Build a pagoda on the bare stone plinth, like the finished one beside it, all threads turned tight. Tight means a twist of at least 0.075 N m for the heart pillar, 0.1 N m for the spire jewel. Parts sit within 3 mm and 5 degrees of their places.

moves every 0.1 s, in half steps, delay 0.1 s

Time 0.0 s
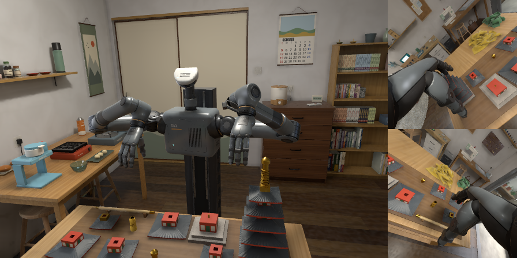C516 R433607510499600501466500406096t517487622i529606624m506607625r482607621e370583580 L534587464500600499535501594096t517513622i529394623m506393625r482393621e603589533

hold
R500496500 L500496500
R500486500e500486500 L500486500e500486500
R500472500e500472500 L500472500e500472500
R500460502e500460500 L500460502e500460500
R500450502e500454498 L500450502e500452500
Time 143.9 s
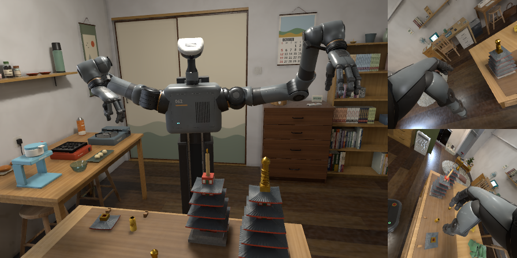C516 R415561510500600500582500442050t516514623i527580625m506580624r487541566e378530606 L619534474500600499502501600096t517513622i529394623m506393625r482393621e622547565

R481594469510484496500t501511499i500495499m500495499r500500499
R479608463512482496500t500503500i500498500m500499500r500499500
R479614461512482496500t500498500r500500501
R479616463512482496500m500501501r500500501
R479616465512480496500
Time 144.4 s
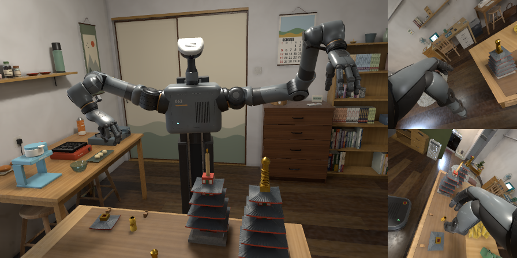C516 R410585503503599511589502455043t517518623i526577625m506578624r487540566e374529592 L619534474500600499502501600096t517513622i529394623m506393625r482393621e622547564

R479616465512480496500
R479614463512482496500
R479614463512482496500
R481616463512480496500e512546398
R481616463510480496500
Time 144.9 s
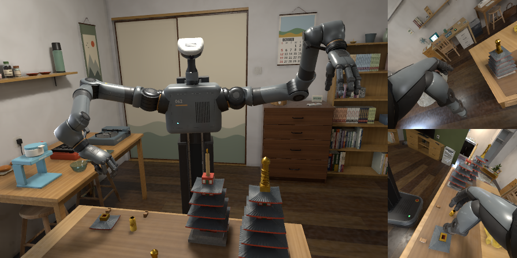C516 R405614494504597523595502470046t517516623i526578625m506578625r487540567e372537566 L619534474500600499502501600096t517513622i529394623m506393625r482393621e622547564

R481614463510482496500
R483610469510484496500
R491592482506490498500
R496566494
R498534500
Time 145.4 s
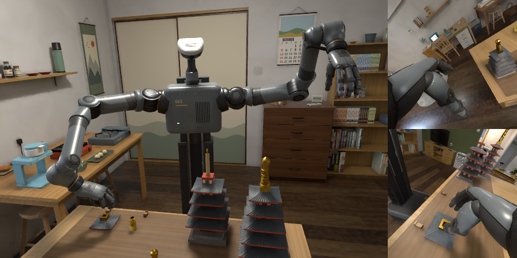C516 R400647486504594534599500488046t517516623i526578625m506578625r487540567e379555542 L619534474500600499502501600096t517513622i529394623m506393625r482393621e622547565

hold
hold
hold
hold
hold
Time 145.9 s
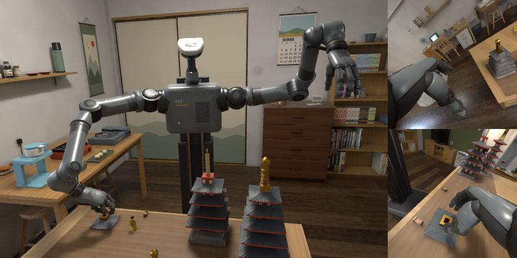C516 R399651486504594534599501487046t517516623i526578625m506578625r487540567e380558541 L619534474500600499502501600096t517513622i529394623m506393625r482393621e622547564

hold
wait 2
R500500498
hold
R502500498
hold
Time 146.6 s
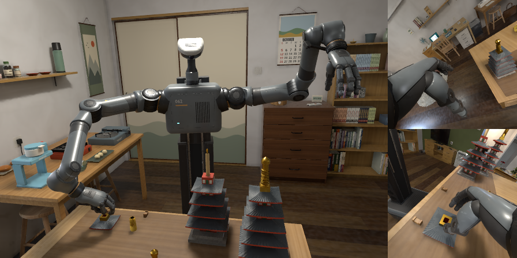C516 R399651486504594534599501487046t517516623i526578625m506578625r487540567e380558540 L619534474500600499502501600096t517513622i529394623m506393625r482393621e622547564

hold
hold
R496518506500498500500t500503500i500499500m500498500e506502490
R494534510t501510499i500495500m500495499r500500498e506514492
R496540508t500505500m500495500r500499500e508520488
R498536504502500500500t500507500i499491500m500491500r500500501e510522488
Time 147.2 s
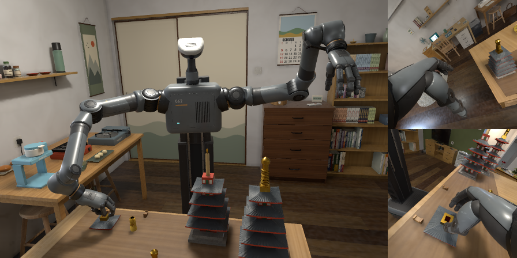C516 R399653486503594534599501488043t517517623i526577625m506577625r487540567e381559539 L619534474500600499502501600096t517513622i529394623m506393625r482393621e622547564

R500520500i499494500m500494500r500500501e506514494
Rt501513497i500494498m500495498r500501498
Rt501516496i500494498m500495497r500500497
Rt501514497i500495499r500500497
Rt501516496i499491498m500492498r500500497
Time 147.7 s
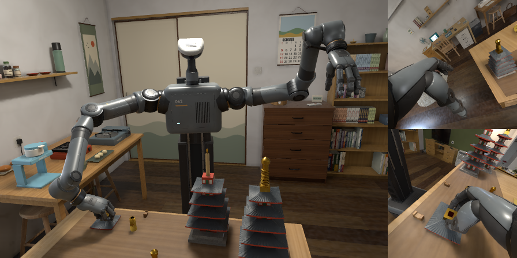C516 R399659487504594534599501488026t517527623i526569624m506569624r487540565e382562538 L619534474500600499502501600096t517513622i529394623m506393625r482393621e622547564

Rt501516496i499490498m500491498r500500497
Rt501518495i499489497r500500497
R500496500t502519494m500490497r500500497
R500470500t502520494i499489497r500501498
R502438500t502521494i499488497m500490497r500501498
